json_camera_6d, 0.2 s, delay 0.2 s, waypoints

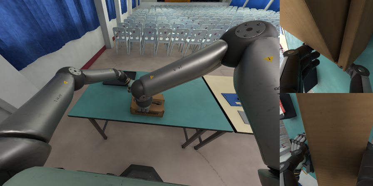R 30 61 631, 6 16 99, -10 98 -15, 90, tips 0 -55 145, 23 53 147, 0 53 146, -23 53 147. L 10 -7 813, 70 55 45, -70 43 57, 28, tips 0 24 145, 23 -22 147, 0 -22 147, -23 -22 147. Base. Head 6 46. Camera 630, 0 -70 -72
{"right": {"position": [0.030, 0.061, 0.631], "rotation": [0.994, 0.089, -0.071, -0.099, 0.984, -0.150], "gripper": 0.090, "thumb": [0.000, -0.055, 0.145], "index": [0.023, 0.053, 0.147], "middle": [0.000, 0.053, 0.146], "ring": [-0.023, 0.053, 0.147]}, "left": {"position": [0.010, -0.007, 0.813], "rotation": [-0.123, 0.715, -0.689, -0.702, 0.428, 0.569], "gripper": 0.028, "thumb": [0.000, 0.024, 0.145], "index": [0.023, -0.022, 0.147], "middle": [0.000, -0.022, 0.147], "ring": [-0.023, -0.022, 0.147]}, "base": [0.000, 0.000, 0.000], "head": [0.101, 0.797]}

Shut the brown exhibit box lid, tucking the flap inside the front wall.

{"right": {"position": [0.034, 0.044, 0.653], "rotation": [0.992, 0.089, -0.086, -0.112, 0.939, -0.325], "gripper": 0.090, "thumb": [0.000, -0.055, 0.145], "index": [0.023, 0.053, 0.147], "middle": [0.000, 0.053, 0.146], "ring": [-0.023, 0.053, 0.146]}, "left": {"position": [0.010, -0.007, 0.813], "rotation": [-0.123, 0.714, -0.689, -0.702, 0.428, 0.570], "gripper": 0.028, "thumb": [0.000, 0.024, 0.145], "index": [0.023, -0.021, 0.146], "middle": [0.000, -0.021, 0.147], "ring": [-0.023, -0.022, 0.147]}, "base": [0.000, 0.000, -0.001], "head": [0.098, 0.797]}
